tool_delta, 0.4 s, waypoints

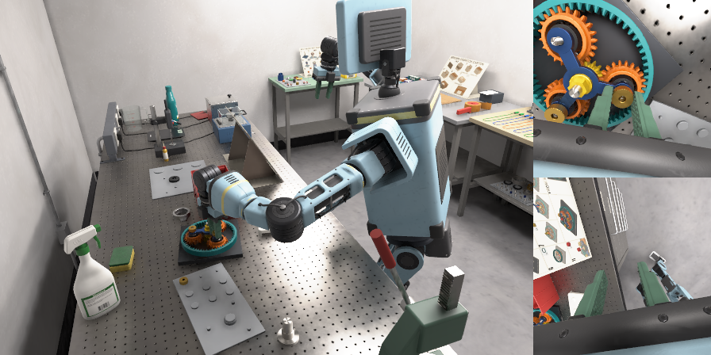R 217 468 1652, -16 98 10, 94 12 32, 41. L -212 756 1079, 1 100 0, 62 0 -79, 26. Base. Camera 833, -2 46 89, 100 5 0

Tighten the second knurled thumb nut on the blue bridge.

R500500500 L500501500500500601489 B500500500
